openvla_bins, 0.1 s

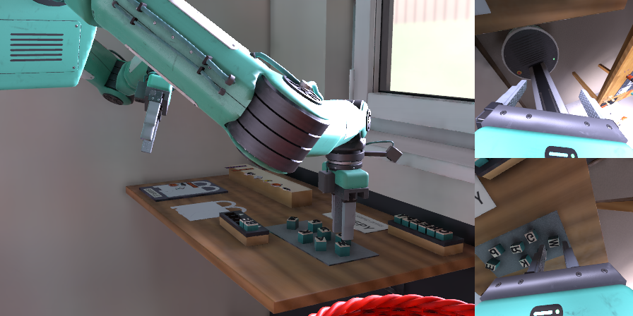R 198 134 1089, 1 98 20, 23 20 -95, 34. L -180 -35 1155, -20 95 -22, 15 -19 -97, 110. Camera 393, -1 -98 -19

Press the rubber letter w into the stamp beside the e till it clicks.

128 135 129 128 128 128 79 128 128 128 128 128 128 255
